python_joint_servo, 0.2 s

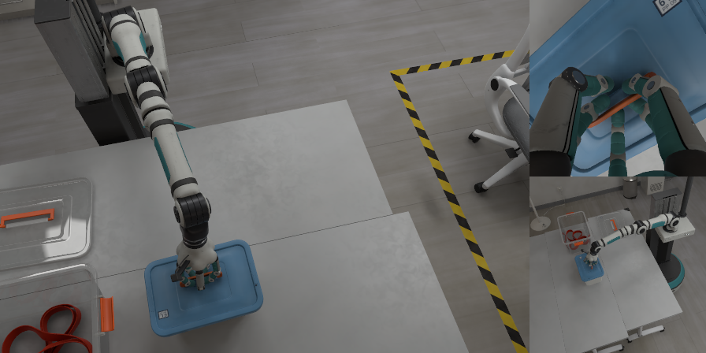R joints 80 72 24 -12 65 -168, 161 -831 170, -13 -35 -93, -5 94 -34, 30, tips 0 -21 145, 18 -3 148, 12 18 146, -15 22 146, -18 -4 146. Torso joints 618. Camera 277 -1234 1345, 9 50 -86, 98 -22 -2
arm.servo_j([1.393, 1.251, 0.425, -0.209, 1.142, -2.936])
arm.gripper.move(0.030)
arm.move_thumb(0.000, -0.021, 0.145)
arm.move_index(0.018, -0.003, 0.148)
arm.move_middle(0.012, 0.018, 0.146)
arm.move_ring(-0.015, 0.022, 0.146)
arm.move_little(-0.018, -0.004, 0.146)
torso.move(0.618)

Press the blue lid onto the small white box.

arm.servo_j([1.391, 1.220, 0.455, -0.210, 1.144, -2.935])
arm.gripper.move(0.055)
arm.move_thumb(0.000, -0.037, 0.145)
arm.move_index(0.037, -0.010, 0.147)
arm.move_middle(0.021, 0.028, 0.147)
arm.move_ring(-0.020, 0.027, 0.147)
arm.move_little(-0.034, -0.009, 0.147)
